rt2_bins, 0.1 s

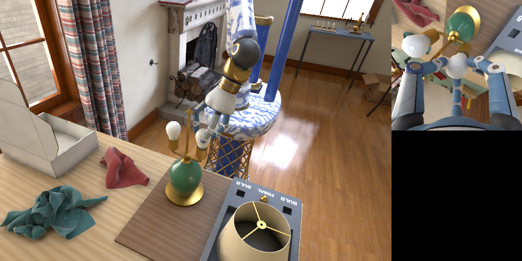R 497 25 290, 28 -25 -93, 25 95 -18, 41, tips 0 -29 146, 25 15 146, -25 14 146. Base. Camera 1039 202 704, -76 -29 -58, -40 91 7

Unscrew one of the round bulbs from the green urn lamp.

0 128 128 128 128 128 129 207 128 128 128 128 128 128 128 128 128 128 128 128
